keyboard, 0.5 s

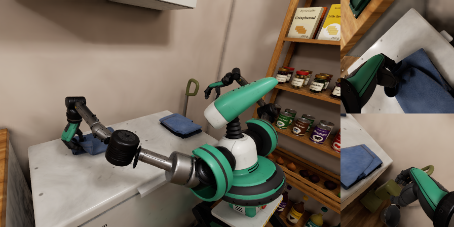R 306 379 1057, -4 100 5, -81 -6 58, 46, tips 14 16 124, 21 77 126, 4 78 126, -12 78 122, -27 80 109. L -396 521 667, 34 90 27, 70 -43 57, 5, tips 15 -37 124, 21 -58 125, 4 -56 126, -13 -52 121, -28 -53 109. Base. Camera 1420, 3 44 90, 100 -8 0

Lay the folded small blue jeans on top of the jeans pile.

L> a1 r2 s2 k3 j3 z60 thumb -1 39 3 index 1 -31 1 middle 0 -33 1 ring 0 -32 -1 little 1 -32 -1
